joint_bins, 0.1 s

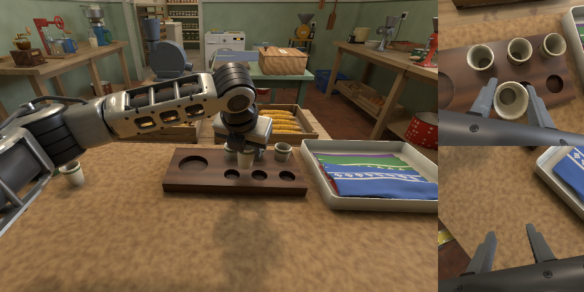R joints 93 78 -73 117 113 -86 -31, 376 -265 934, 12 40 -91, 95 -30 0, 46. L joints 85 27 -77 95 62 -84 55, 552 67 879, 49 -10 -87, -20 -98 0, 42. Torso joints 272. Base. Head 15 33. Camera 126 23 1166, 81 22 -54, 26 -97 0

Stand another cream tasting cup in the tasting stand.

128 128 128 128 128 128 128 107 128 116 127 118 126 129 126 89 128 128 128 128 128 128
